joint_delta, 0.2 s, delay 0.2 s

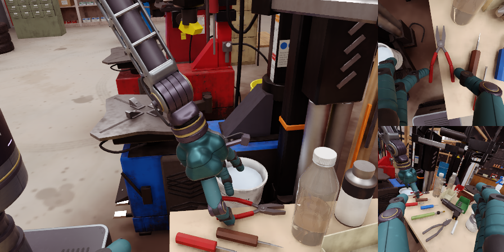R joints 59 55 -1 87 75 82 -83, 665 -534 262, 76 64 -7, 64 -73 26, 202, tips 0 -119 232, 37 116 235, 0 116 235, -37 116 235. L joints -29 78 -15 79 138 -13 -36, 814 -156 29, 37 -7 -93, -18 -98 0, 77, tips 0 56 231, 37 -138 226, 0 -49 233, -37 -138 226. Torso joints 189. Camera 706 -731 603, 2 87 -50, 100 -5 -6

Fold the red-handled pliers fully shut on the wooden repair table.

R500500500499500500501500 L477511483493515491544484t500491500i500500500m500508500r500502501
